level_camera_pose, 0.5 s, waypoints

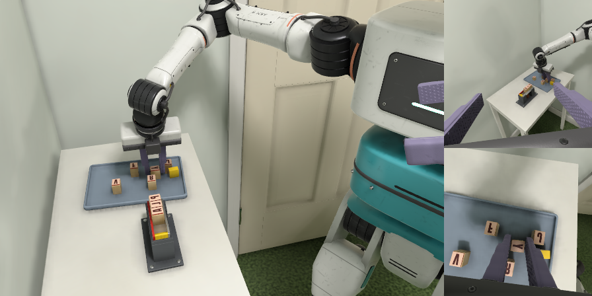R -168 581 783, -8 93 36, 97 0 23, 26. L 215 199 356, -82 37 43, 47 0 88, 128. Base. Camera 614, 0 55 83, 100 0 0
R458645446492593536597500523026 L554550339418537543547500588128 B500500500

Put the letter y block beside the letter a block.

R458645446492593535597500523000
